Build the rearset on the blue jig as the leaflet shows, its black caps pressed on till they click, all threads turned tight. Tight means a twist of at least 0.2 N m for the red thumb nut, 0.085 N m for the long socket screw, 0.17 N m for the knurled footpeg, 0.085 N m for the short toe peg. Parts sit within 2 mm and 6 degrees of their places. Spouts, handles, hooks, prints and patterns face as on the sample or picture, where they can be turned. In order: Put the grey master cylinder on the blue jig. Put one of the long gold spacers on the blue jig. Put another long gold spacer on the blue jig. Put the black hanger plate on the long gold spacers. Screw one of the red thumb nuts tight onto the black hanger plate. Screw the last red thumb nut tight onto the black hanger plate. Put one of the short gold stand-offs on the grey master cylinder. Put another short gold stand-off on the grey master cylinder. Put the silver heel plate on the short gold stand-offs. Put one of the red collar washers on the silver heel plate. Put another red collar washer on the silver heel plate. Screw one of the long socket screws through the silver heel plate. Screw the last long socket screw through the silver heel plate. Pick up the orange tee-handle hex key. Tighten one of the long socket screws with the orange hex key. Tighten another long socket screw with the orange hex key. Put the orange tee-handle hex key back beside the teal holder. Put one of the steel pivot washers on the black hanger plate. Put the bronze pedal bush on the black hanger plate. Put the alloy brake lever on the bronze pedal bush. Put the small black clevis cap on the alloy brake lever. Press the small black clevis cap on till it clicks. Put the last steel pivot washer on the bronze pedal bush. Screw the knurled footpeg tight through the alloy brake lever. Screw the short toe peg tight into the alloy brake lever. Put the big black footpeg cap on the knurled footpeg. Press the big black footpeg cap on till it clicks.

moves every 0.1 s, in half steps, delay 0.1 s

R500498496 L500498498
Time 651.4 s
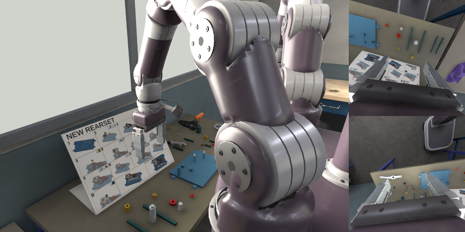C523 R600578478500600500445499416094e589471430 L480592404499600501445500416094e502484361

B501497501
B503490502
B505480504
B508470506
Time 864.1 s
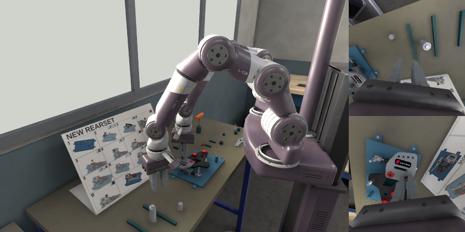C523 R510640462500600500403501526009e550526476 L485632405499600500412499453027e527519405

R503498501500618500500
R503498501500592500500
R503498501500546500500
hold
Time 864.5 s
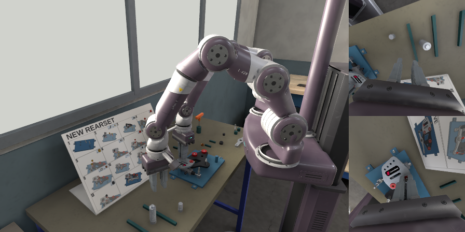C523 R510640462500600500446500584009e550526476 L485632405499600500412499453027e527519405

hold
R503498501500498500510
hold
R503498501500500500500
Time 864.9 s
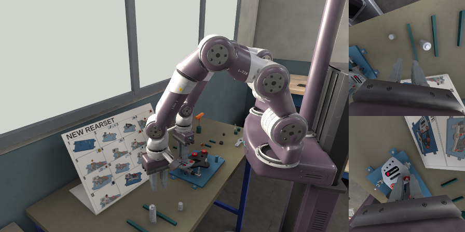C523 R510640462501600500447500585019e550526476 L485632405499600500412499453027e527519405

hold
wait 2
R503482501
R505468509500498500500
R526466539500488500500
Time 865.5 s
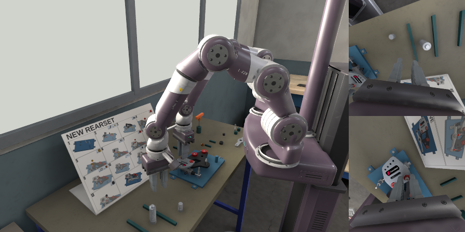C523 R510638462501600500447501585019e551526476 L485632405499600500412499453027e527519405

R547474574500478500500
R562482596500472500500
R568490607500468500500
R570494606500466500500
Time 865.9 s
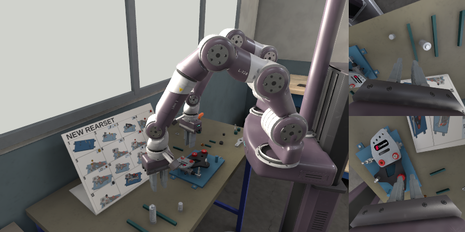C523 R520633478500600499434501575019e557518484 L485632405499600500412499453027e527519405

R572496605502466499500
R572496605502468499500
R576498604502468499500
R579500603502466499500
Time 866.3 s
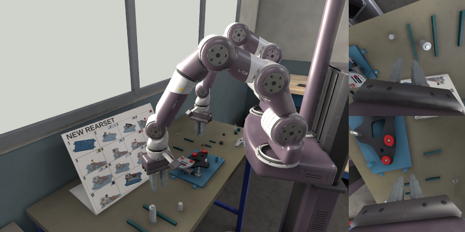C523 R535632501500600499417500556019e565512497 L485632405499600500412500453027e527519405

R582502599504466499500
R586502596504466499500e547496551 Le498500501
R588502591502466499500
R592504591502466499500
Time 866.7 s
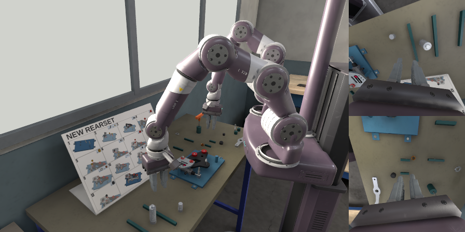C523 R552632522499600499406500534019e575510509 L485632406499600500412499453027e527519405

R593506589504466499503
R598508583503468497500
R598508583503468497500
R597510581503468497500
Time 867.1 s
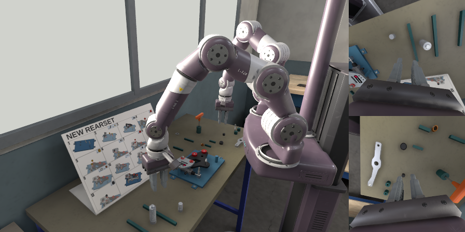C523 R571634541499600498401499510022e585510520 L485632406499600500412499453027e527519405

R593512576503470497500
R583516567503472497500
R567518554503478497500
R546518536503486497500
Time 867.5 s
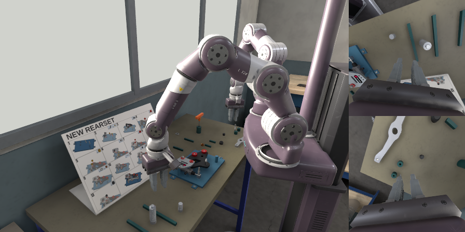C523 R589637556499600499401499489022e595513532 L485632406499600500412499453027e527519405

R527516520501492497500
R514510508
hold
hold
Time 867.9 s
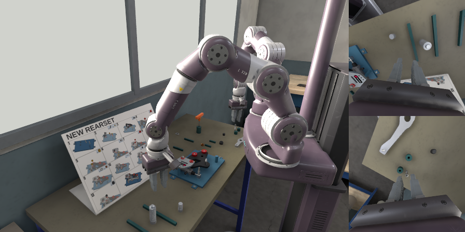C523 R594640560500600499401500483022e599517537 L485632406499600500412499453027e527519405

hold
hold
hold
R499498498
hold
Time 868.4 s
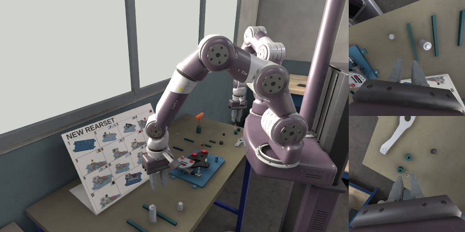C523 R594640560501600499401500484022e599517537 L485632406499600500412499453027e527519405

hold
hold
R503508497
R503518497
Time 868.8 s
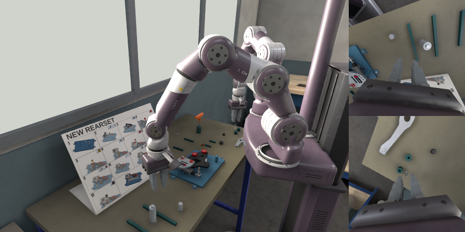C523 R594640560501600500401500484022e598516537 L485632406499600500412499453027e527519405

R503526497
R504528499
R502520499
R502510499
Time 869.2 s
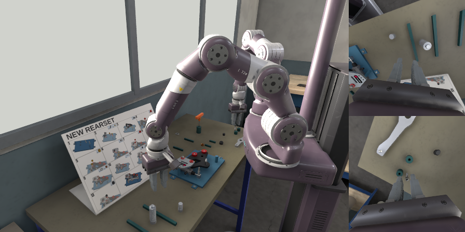C523 R594646559501600499401500484022e598521540 L485632406499600500412499453027e527519405

R501502497
hold
R501498497501500502478
hold
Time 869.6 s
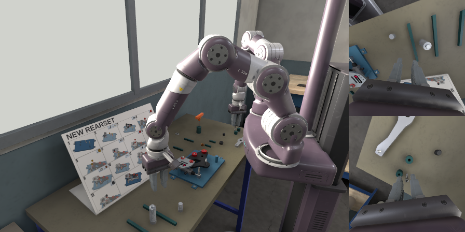C523 R594647559500600499401500483020e598522541 L485632406499600500412499453027e527519405

R502498499
hold
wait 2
R499484496500496500500
R493470492500488500500
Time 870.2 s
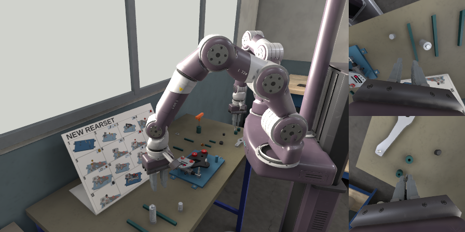C523 R594647559500600500401500484009e598522541 L485632406499600500412499453027e527519405

R469468473500458500500
R443470455500426500500
R423470444500406500500
R416472436498396501500
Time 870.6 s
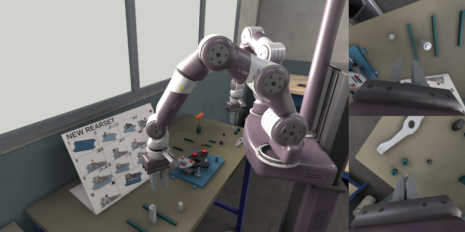C523 R588640554501600500411501455009e594516534 L485632406499600500412499453027e527519405

R415474434498394501500
R416474436499392503500
R417474433497390503500
R418476431496392501500
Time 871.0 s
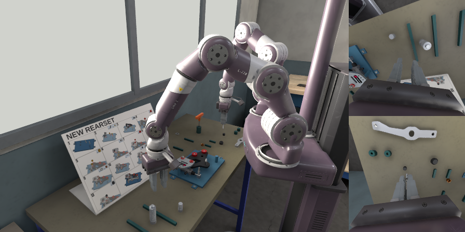C523 R569635541501600501469501405009e584511522 L485632406499600500412499453027e527519405

R421478427498392501500
R427480425496392501500
R430482424496390501500
R433484420496390501500
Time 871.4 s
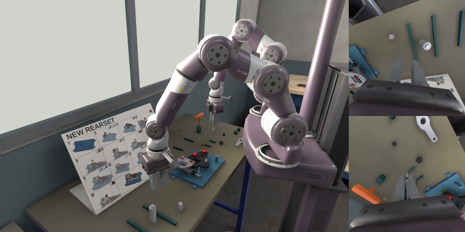C523 R552630526501600501547500412009e577509511 L485632406499600500412499453027e527519405

R440486416498392501500
R443488412498390501500
R448492408496392501500
R453494404496392501500
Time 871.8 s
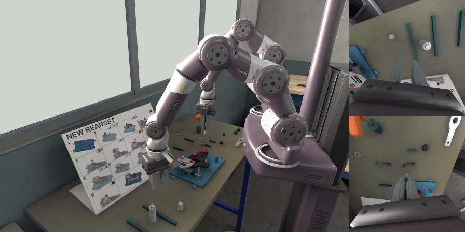C523 R539627508501600501596499474009e572508501 L485632406499600500412499453027e527519405

R459494402496390501500
R462496401496390501500
R464498398498392501500
R466500398498392501500
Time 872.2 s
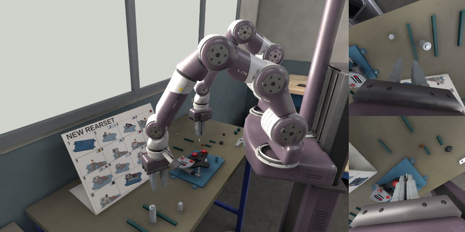C523 R530626487501600501586499552009e567510491 L485632405499600500412499453027e527519405

R467502401497394499500
R468504405496400500500
R473506418496414501500
R479508433497430503500
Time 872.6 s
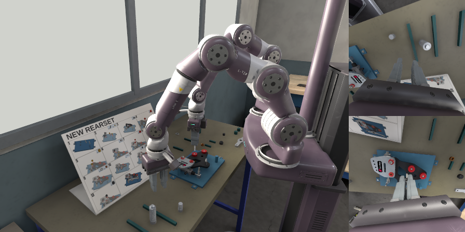C523 R523627466501600501525499597009e563514480 L485632405499600500412499453027e527519405

R488510457498454501500
R493510477498472501500
R496506491
hold
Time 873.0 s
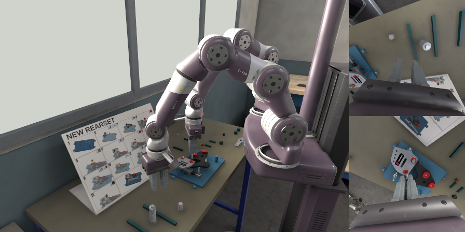C523 R519629456501600500487500599009e560517474 L485632405499600500412499453027e527519405

hold
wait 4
R503498503
hold
hold
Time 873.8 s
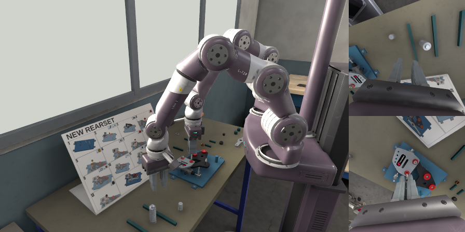C523 R519629455500600500486500599009e560518474 L485632405499600500412499453027e527519405

hold
R502502499
R502506499
R503510501
R503510501
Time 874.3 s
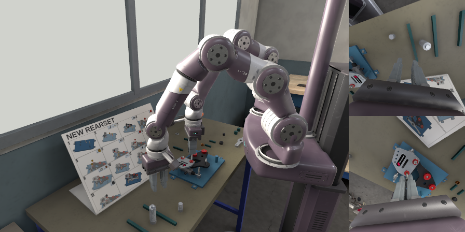C523 R519630455500600500486500599009e559518474 L485632405499600500412499453027e527519405

R503508501
R503510501
R503510501
R503510501
